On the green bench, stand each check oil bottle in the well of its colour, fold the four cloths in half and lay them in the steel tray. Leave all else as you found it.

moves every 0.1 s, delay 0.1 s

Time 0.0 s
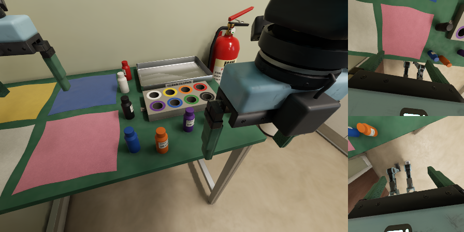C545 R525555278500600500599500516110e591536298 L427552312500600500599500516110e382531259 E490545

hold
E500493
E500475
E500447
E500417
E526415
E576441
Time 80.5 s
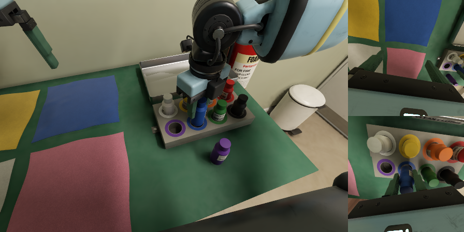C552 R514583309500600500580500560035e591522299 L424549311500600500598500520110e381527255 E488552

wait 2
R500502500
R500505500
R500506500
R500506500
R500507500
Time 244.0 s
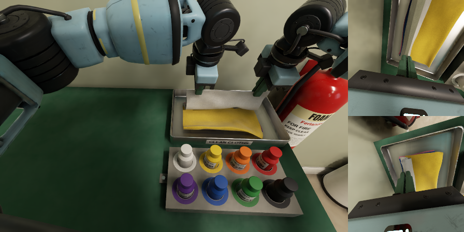C548 R561581334501597523497523403002e610535262 L519581336501597523497523403002e443533304 E510548

R500511487e507500494 L499511487499500500500
R500511487499500500500 L500510487
R500510488 L500511488499500500500
R500512488499500500500 L499512488
R499511488499500500500 L499510489499500500500
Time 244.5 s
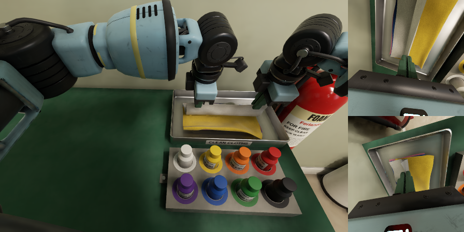C548 R561588328501598522497522403002e614537259 L518588329501598522497522402002e441536304 E510548

R499510488 L499510488498500501500
R500510488499501500500 L499511488
R500510488498501500500 L500511488
R500510489 L499510488499500500500e497500500
R500509490 L499509489e497500500
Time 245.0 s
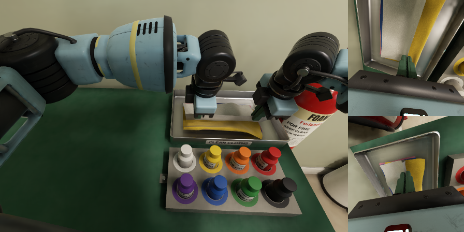C548 R560594321501598520496520402002e617539257 L518593323500598520497520402002e440539305 E510548

R500508491 L500507491
R500506494499500500500 L500506494
R500503496 L500503496
R500502498
hold
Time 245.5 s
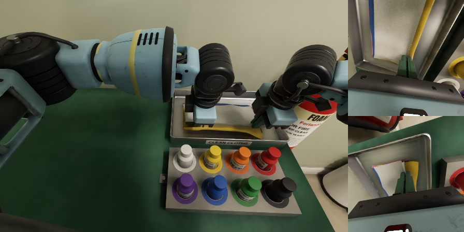C548 R560597317500598519496519402002e618541255 L518597319500598519497519402002e440540305 E510548

hold
hold
R500500500500500500520 L500501500500500500520
hold
hold
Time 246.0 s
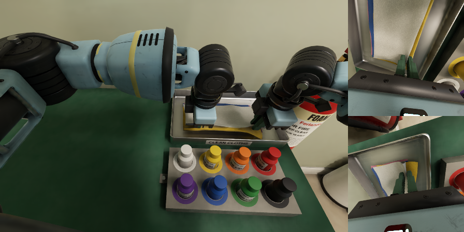C548 R560597317500598519496519402022e618541255 L518597319500598519497519402021e440540305 E510548

hold
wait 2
R499498497497500500500 L500498497497500500500
R499496494494499500500 L500495493493500500500
R499492492492499500500 L500493492491500500500
R499489491490500500504 L500490492491500500504
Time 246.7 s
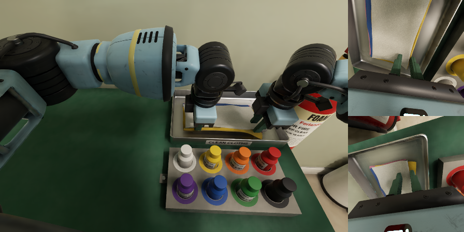C548 R560595315500599512497512401022e617540256 L518595317500599511497511401022e440540305 E510548

R499486493490500501500 L499487493491500500500
R500483495492500501512 L500483494492500500514
R500476498 L500476498495500500500
R500470500498501500511 L500469501498501500511
R500466501 L500466503
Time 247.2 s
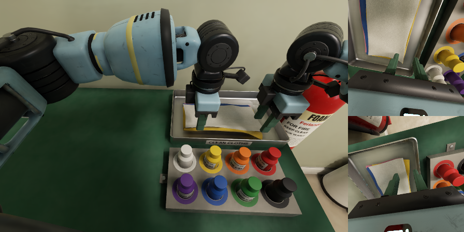C548 R560586313500600501497501400045e615535258 L517586315500600500496500400045e441536304 E510548

R500466502500501500511e497493501 L500466503500500500511e504480497
R500466503e495482500 L500466504500500500500e503478496
R500468503500500500507e494477500 L500467503500501500507e506483496
R499470502 L500471502e504485496
R500477501500501500503 L500477502
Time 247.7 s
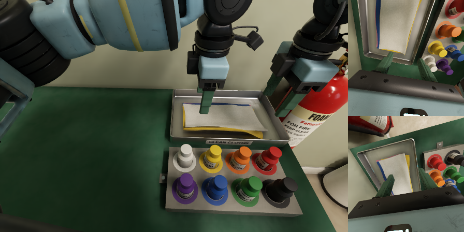C548 R560566314500600500496500400067e612526258 L518565316500600500495500400068e443526302 E510548

R501485501 L500484502
R500490501 L501490502
hold
L500499500500500500503
hold
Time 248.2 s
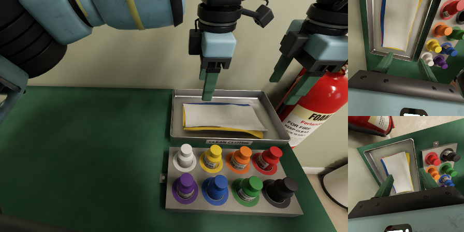C548 R560561314500600500495500400070e611524258 L518560317500600500495500400068e444523301 E510548

L500500500
hold
hold
hold
hold
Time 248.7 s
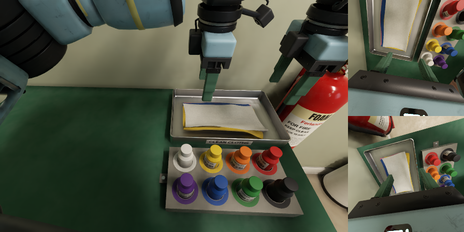C548 R560561314500600500495500400070e611524258 L518560317500600500495500400071e443523301 E510548

hold
hold
hold
hold
hold
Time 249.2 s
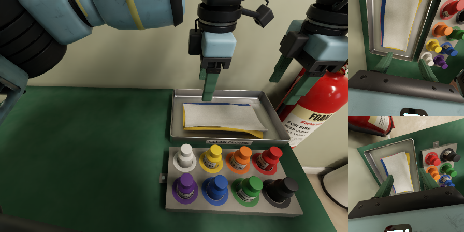C548 R560561314500600500495500400070e611524258 L518560317500600500495500400071e443523301 E510548

done
